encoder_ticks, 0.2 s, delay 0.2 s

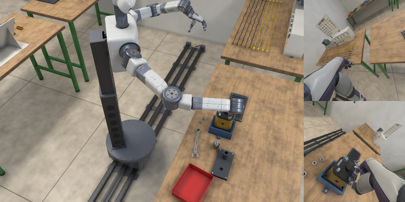R joints 70 62 -63 47 113 -81 -78, 583 -529 183, 1 0 -100, 52 85 0, 4, tips 17 33 124, 16 60 125, 7 45 62, -10 43 56, -22 41 51. L joints 69 45 -53 108 52 -93 49, 590 205 298, 0 0 -100, -100 0 0, 96, tips 15 12 123, 21 -106 124, 4 -106 125, -13 -107 122, -28 -104 102. Torso joints 815. Base. Camera 9 -1438 1372, 9 68 -73, 99 -17 -3
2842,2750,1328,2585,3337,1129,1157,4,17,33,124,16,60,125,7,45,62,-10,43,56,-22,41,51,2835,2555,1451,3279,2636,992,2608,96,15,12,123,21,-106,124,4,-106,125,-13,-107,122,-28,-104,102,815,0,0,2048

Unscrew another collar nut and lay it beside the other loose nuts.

2864,2709,1331,2507,3323,1060,1071,7,16,31,124,15,62,125,7,45,62,-10,43,56,-21,41,51,2835,2554,1451,3282,2635,990,2610,96,15,12,123,21,-106,124,4,-106,125,-13,-107,122,-28,-104,102,816,0,0,2048
